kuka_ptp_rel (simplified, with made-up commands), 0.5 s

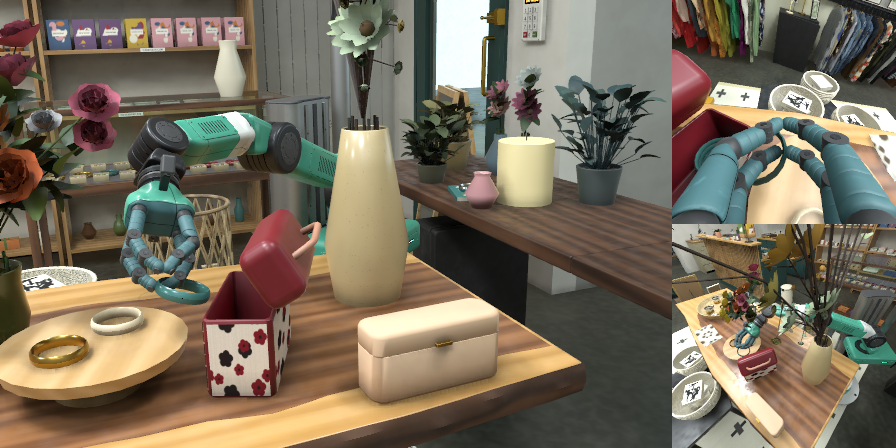R joints 88 60 29 47 50 17, 225 -816 164, 58 -64 -51, -62 -75 23, 0, tips 18 -7 147, 18 6 147, -18 7 146, -18 -11 147. Torso joints 562. Camera 830 -1392 443, -49 83 -26, 86 50 -3

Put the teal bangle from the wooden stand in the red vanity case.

PTP_REL {A1 0.35, A2 0.39, A3 -0.76, A4 6.96, A5 6.62, A6 -15.46}
GRIP(0.5)
SET_thumb({thumb_x 0.0, thumb_y -1.8, thumb_z 0.6})
